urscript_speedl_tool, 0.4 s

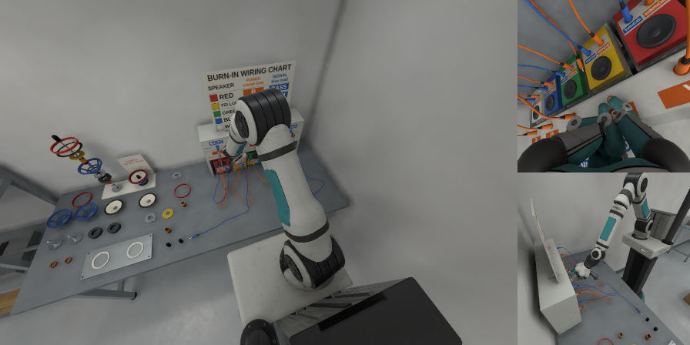R -116 739 693, -1 76 66, -21 -64 74, 33, tips 0 40 59, -14 9 70, 10 13 145, -10 14 145, 11 0 74. Base. Camera 918, 0 80 61, 100 0 0

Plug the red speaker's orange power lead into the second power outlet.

speedl(in_tool([-0.005, -0.013, -0.006, -0.04, -0.02, -0.10]), a=5)
rq_move(202)
set_thumb([0.000, 0.000, 0.000])
set_index([0.000, 0.000, 0.000])
set_middle([0.002, 0.002, 0.001])
set_ring([0.000, 0.001, 0.002])
set_little([0.000, 0.000, 0.000])
set_base([0.000, 0.000, 0.000])
